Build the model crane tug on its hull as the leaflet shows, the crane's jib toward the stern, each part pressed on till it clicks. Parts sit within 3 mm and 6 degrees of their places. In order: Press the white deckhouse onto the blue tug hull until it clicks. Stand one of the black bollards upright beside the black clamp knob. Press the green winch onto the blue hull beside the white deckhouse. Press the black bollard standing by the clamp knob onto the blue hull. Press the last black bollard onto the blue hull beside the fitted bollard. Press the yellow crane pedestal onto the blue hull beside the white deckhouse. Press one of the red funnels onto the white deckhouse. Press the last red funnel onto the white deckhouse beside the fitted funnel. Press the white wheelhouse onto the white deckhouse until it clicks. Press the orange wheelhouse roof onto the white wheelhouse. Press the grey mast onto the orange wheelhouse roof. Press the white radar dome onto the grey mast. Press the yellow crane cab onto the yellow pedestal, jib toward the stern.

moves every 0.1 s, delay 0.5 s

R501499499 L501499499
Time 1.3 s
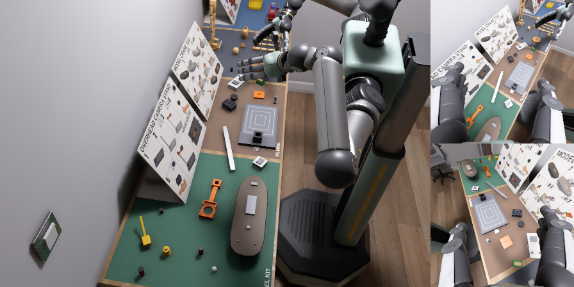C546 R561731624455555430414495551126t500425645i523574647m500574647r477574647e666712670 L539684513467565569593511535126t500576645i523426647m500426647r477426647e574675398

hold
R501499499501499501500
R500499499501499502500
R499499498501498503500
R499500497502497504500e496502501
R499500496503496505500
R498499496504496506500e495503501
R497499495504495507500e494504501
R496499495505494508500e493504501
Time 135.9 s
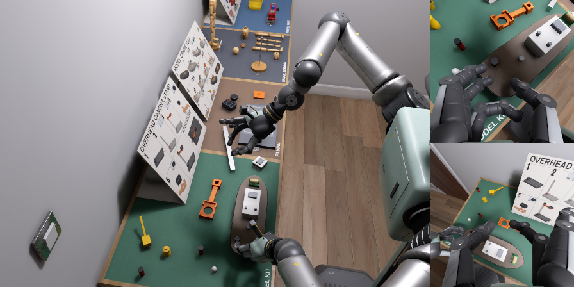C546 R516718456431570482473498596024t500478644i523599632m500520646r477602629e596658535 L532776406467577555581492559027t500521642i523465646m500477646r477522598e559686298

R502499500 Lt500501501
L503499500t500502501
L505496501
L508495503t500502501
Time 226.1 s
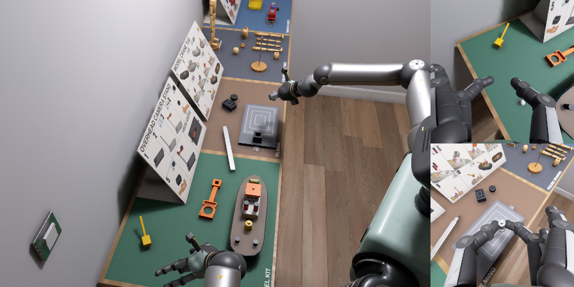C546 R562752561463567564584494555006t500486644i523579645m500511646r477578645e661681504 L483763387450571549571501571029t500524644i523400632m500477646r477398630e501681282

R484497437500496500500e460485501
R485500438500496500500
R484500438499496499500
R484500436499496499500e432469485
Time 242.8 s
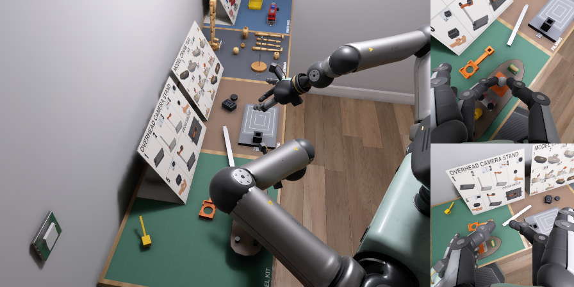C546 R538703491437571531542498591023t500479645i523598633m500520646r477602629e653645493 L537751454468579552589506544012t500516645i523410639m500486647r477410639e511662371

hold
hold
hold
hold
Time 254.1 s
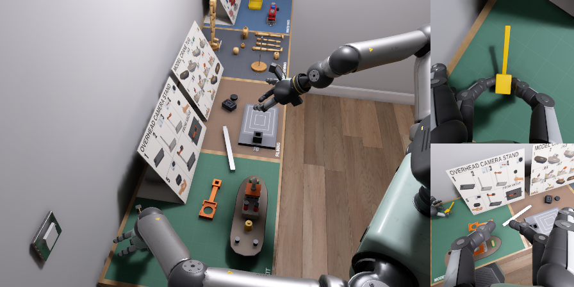C546 R538702491437571531542498591023t500479645i523598633m500520646r477602629e653645493 L445792418483592536594504534020t500522644i523406636m500484646r477410639e491692333

L501457500
L501470500
L501488500
hold
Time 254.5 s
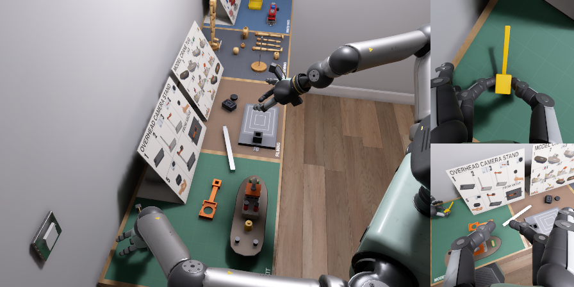C546 R538703491437571531542498591023t500479645i523598633m500520646r477602629e653645493 L445789418483592536594504534020t500522644i523413641m500484646r477415643e491690332

hold
hold
hold
L502499499
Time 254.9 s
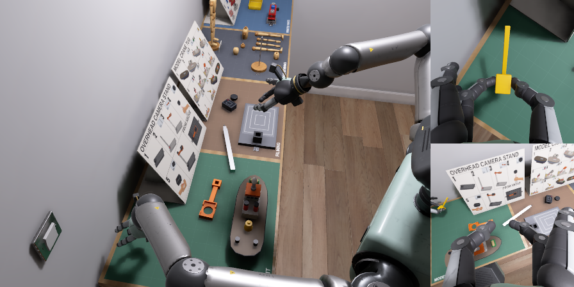C546 R538702491436571531542498591023t500479645i523598633m500520646r477602629e653645493 L445777418483592536594505534020t500522644i523419644m500484646r477416643e491683330

hold
hold
hold
B501497502
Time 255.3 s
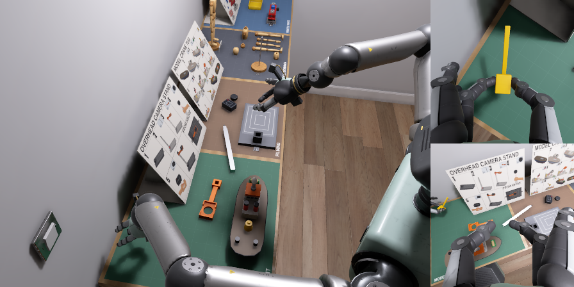C546 R538703491437571531542498591023t500479645i523598633m500520646r477602629e653645493 L445777418483592536594504534020t500522644i523419644m500484646r477416643e491683330

B502490508
B505479516
B508468525
L503499503 B512459532
B514451538
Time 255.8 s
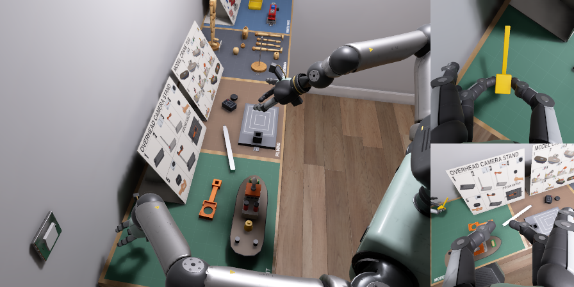C546 R538702491437571531542498591023t500479645i523598633m500520646r477602629e653645493 L445777418483592536594504534020t500522644i523419644m500484646r477416643e491683330

B516444543
B517441546
B518438549
B518436550
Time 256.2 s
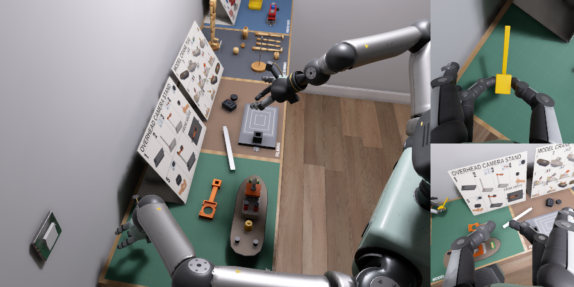C546 R534702495435571528537498593023t500479645i523598633m500520646r477602629e648645507 L446777417481592535592504539020t500522644i523419644m500484646r477416643e498683333

B518439548
B517441546
B516446543
B513453538
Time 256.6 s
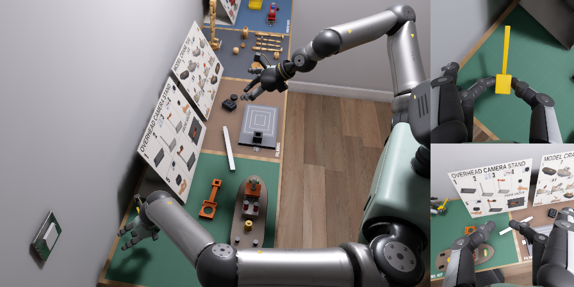C546 R524702507432571518524498597023t500479645i523598633m500520646r477602629e635645535 L447777418476592532586504551020t500522644i523419644m500484646r477416643e511683341

B511462530
B508470523
B505481515
B502492506
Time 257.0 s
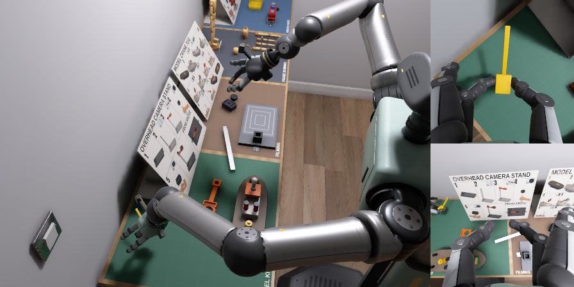C546 R512703518430571508510498600023t500479645i523598633m500520646r477602629e618645560 L449777418472592528577505563020t500522644i523419644m500484646r477416643e523683351

hold
hold
hold
hold
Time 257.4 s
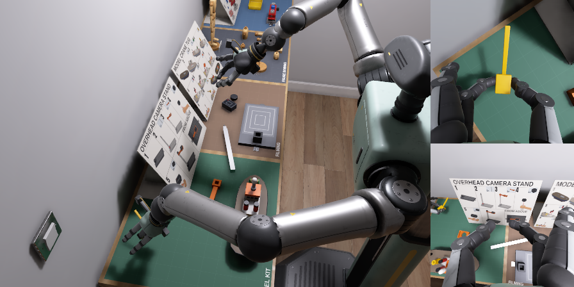C546 R504703523429571502501498600023t500479645i523598633m500520646r477602629e608645572 L450777418470592525572505569020t500522644i523419644m500484646r477416643e528683356

hold
L502491500
L504482499500499500500
L509475500500494500500
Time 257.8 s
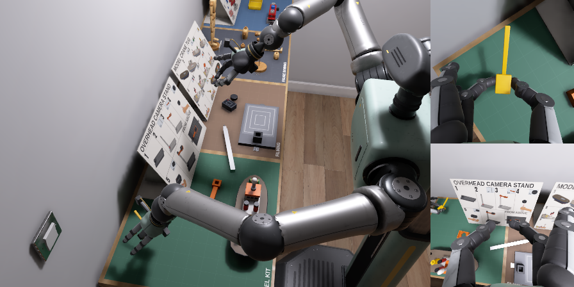C546 R504702522429571502501498600023t500479645i523598633m500520646r477602629e608645572 L450777417470592525571504570020t500522644i523419644m500484646r477416643e528683356

L516474502500488500500
L523476502500482500500
L529479503501477500500
L535483505501472500500
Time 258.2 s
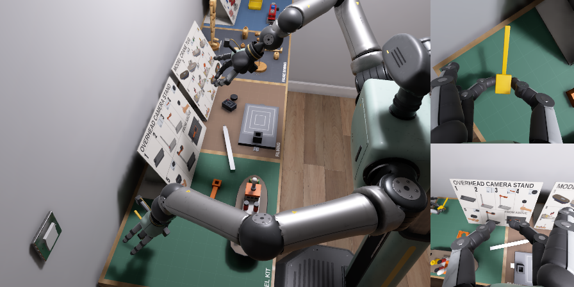C546 R503703523429571502501498600023t500479645i523598633m500520646r477602629e608645573 L450775418470592525571505570020t500522644i523419644m500484646r477416643e529681356

L539486505500469500500
L542489506500467500500
L542492506500467500500e494485525
L542495506500468499500e495473535
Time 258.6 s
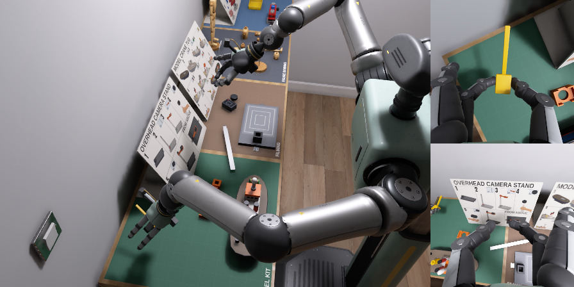C546 R503702523429571502501498600023t500479645i523598633m500520646r477602629e608645573 L458765418465592518555504583020t500522644i523419644m500484646r477416643e531676351

L541496506500468499500e497467542
L542497506500467499500e500466547
L542498505500468499500e503469548
L542499505500468500500e507470548
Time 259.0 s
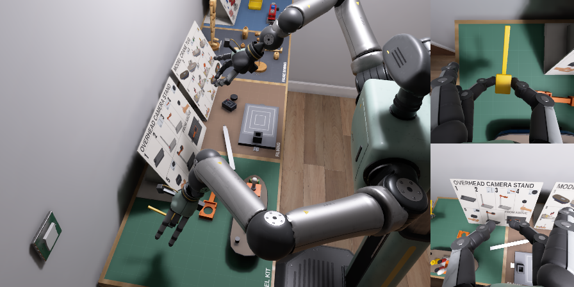C546 R503702523429571502501498600023t500479645i523598633m500520646r477602629e608645572 L477759421459591499505504600020t500522644i523419644m500484646r477416643e530671356

L542500504500468500500e510473547
L542501504500467499500e511478544
L541502504500467499500e509487536
L538504504500470499500e505496526
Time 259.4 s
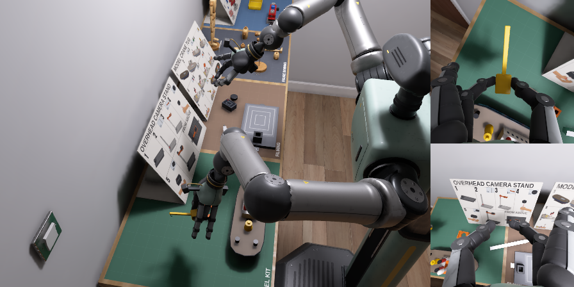C546 R503703523429571502501498600023t500479645i523598633m500520646r477602629e608645572 L492758422463591483464503593020t500522644i523419644m500484646r477416643e530656374

L534505503500473499500e504498521
L529505502500476500500e501502514
L526506501500479500500e497508508
L521507501500483499500
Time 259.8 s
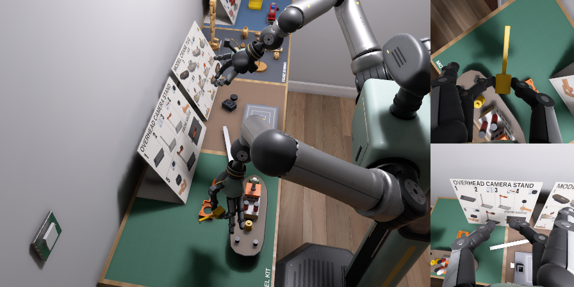C546 R503702523429571502501498600023t500479645i523598633m500520646r477602629e608645572 L510758424475591467424503565020t500522644i523419644m500484646r477416643e535647392

L516508500500487499500
L512510500500493500500
L508511500
L505507500
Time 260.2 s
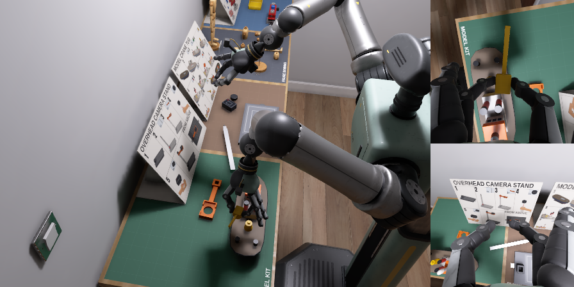C546 R503703523429571502501498600023t500479645i523598633m500520646r477602629e608645572 L524761426489591460405503532020t500522644i523419644m500484646r477416643e535647398

L502502499501500500500
hold
hold
hold
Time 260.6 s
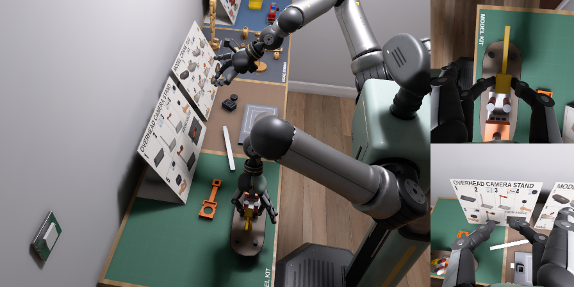C546 R503703523429571502501498600023t500479645i523598633m500520646r477602629e608645572 L531765426496591459401503516020t500522644i523419644m500484646r477416643e533652399

hold
hold
L500499498
hold
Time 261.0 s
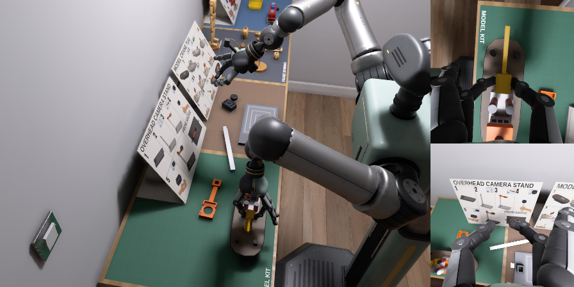C546 R503703523429571502501498600023t500479645i523598633m500520646r477602629e608645572 L531766426496591459401503516020t500522644i523419644m500484646r477416643e533652399

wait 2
L501502497
L500505495501500499500
hold
L501501498
hold
